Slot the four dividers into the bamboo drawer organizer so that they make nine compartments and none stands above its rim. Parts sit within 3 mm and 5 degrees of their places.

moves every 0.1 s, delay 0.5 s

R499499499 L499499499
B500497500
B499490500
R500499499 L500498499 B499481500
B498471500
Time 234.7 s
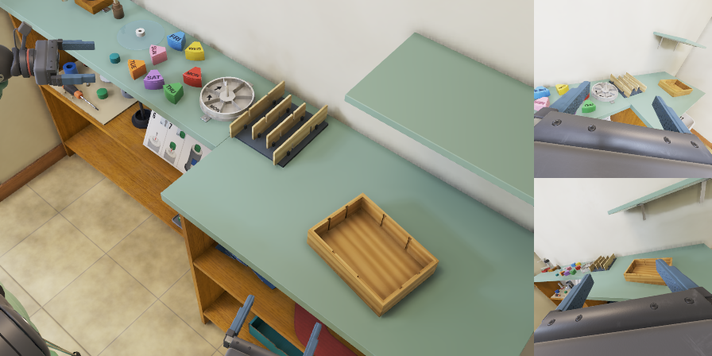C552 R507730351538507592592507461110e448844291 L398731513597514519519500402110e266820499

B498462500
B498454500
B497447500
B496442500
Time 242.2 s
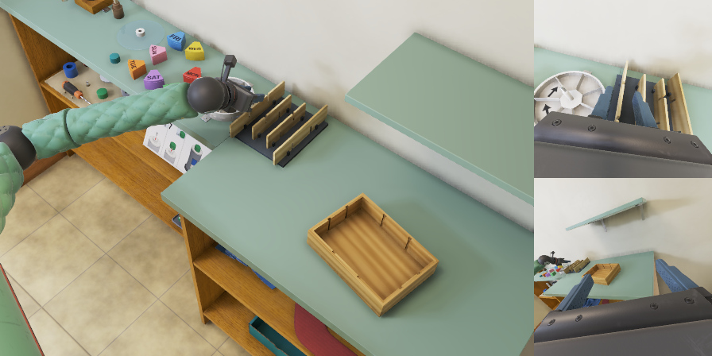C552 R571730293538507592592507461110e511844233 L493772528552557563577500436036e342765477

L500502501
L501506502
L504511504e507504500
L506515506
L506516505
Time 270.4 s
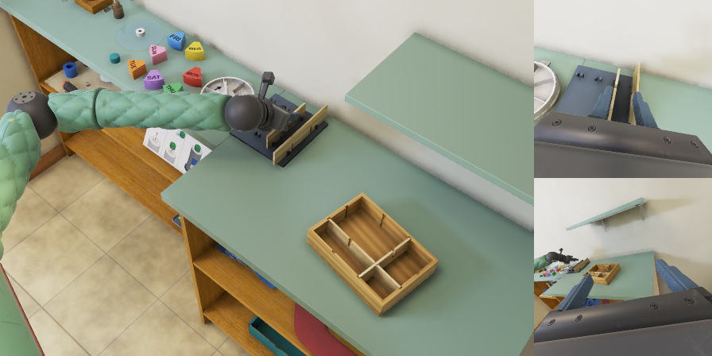C552 R571730293538507592592507461110e511844233 L515772512552559562577500436036e360745482

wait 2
L500501501
L502505503
L503511505
L504515506
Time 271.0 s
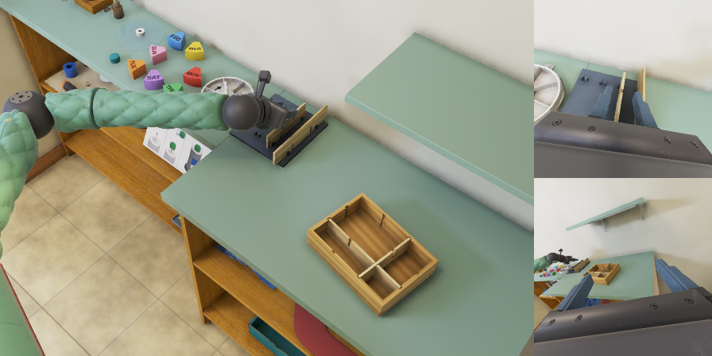C552 R571730293538507592592507462110e511844233 L514772514552558563577500436036e359746482

L503517505
L502515503500501500500
L500509502
L499504501
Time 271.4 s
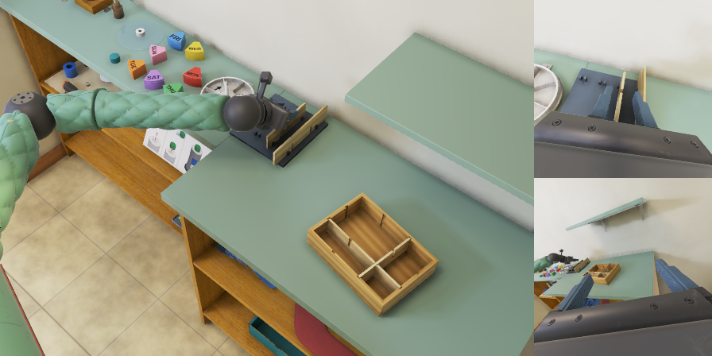C552 R571730293538507592592507462110e511844233 L516776516552558563577500436036e360747482

hold
hold
L499499500500500499464
hold
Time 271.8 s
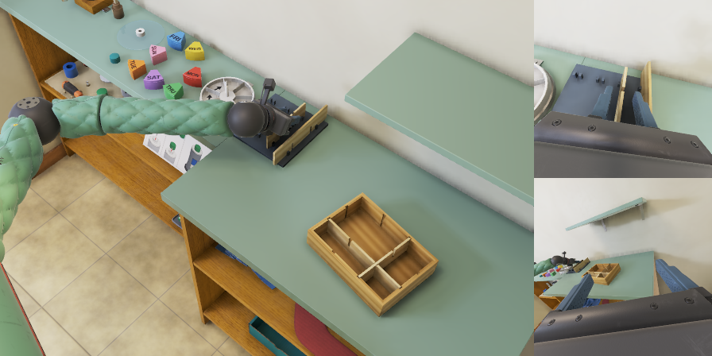C552 R571730293538507592592507462110e511844233 L517781517553558562576500435036e362750481

hold
hold
hold
hold
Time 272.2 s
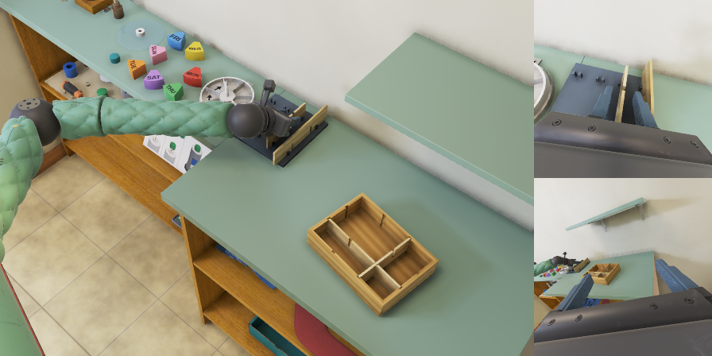C552 R571730293538507592592507462110e511844233 L517782517553557563576500435033e362751481

L498498499
L498495499
L499491500
L499484500e505493501
L499477499e505487502
L501472496e506487502
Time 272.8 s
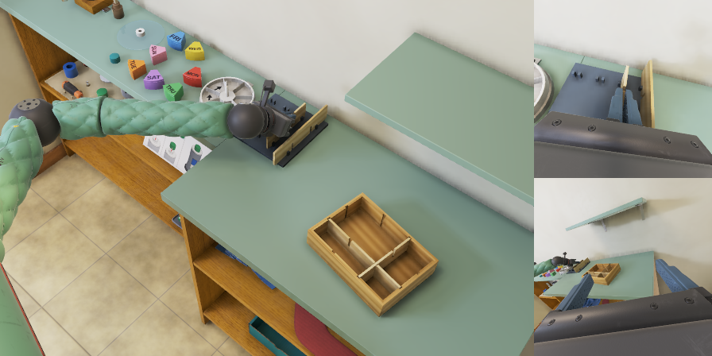C552 R571730293538507592592507462110e511844233 L517782517553557562576500435004e361751481

L503471490
L507474481500501500500
L511480472500502500500
L516488461500503500500
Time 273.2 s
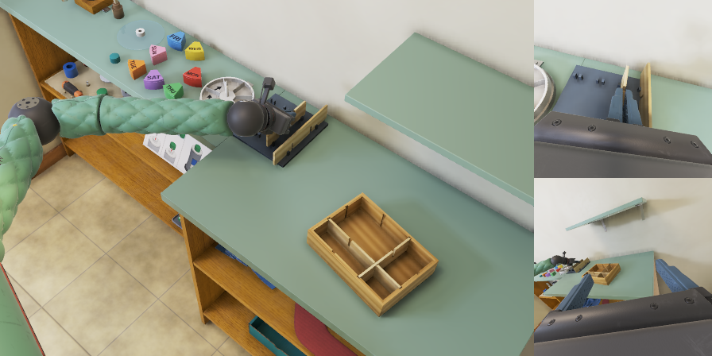C552 R571730293538507592592507462110e511844233 L517778517553557563576500435004e361747482

L520494454500503500500e524500499
L522497449500503500500
L523498447500504500500
L522499448500504500500e531505496
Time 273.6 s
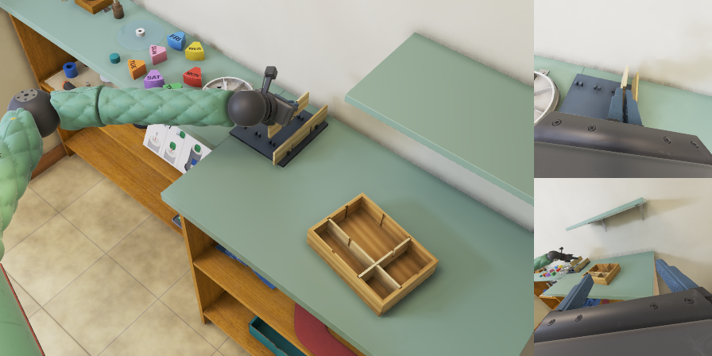C552 R571730293538507592592507461110e511844233 L519767511554557562576500435004e365744482

L521498448500504500500e533503495
L521498448500503500500e535503494
L522499446500503500500e539504492
L523499446500504500500e539503491
